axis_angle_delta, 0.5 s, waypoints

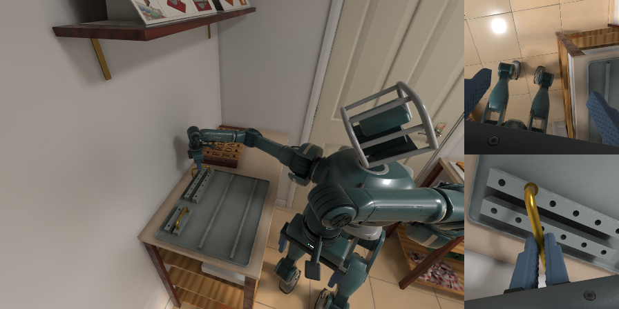R 229 -698 123, -1 0 -100, 54 84 0, 9. L 480 -34 359, 0 0 -100, 0 -100 0, 110. Base. Camera 766 -12 854, -61 -51 -60, -64 77 -1

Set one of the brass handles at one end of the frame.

right position: -15.1 -5.0 0.0; rotation: 0.00 0.01 -1.00 31.5; gripper: 0.0
left position: 0.0 0.0 0.0
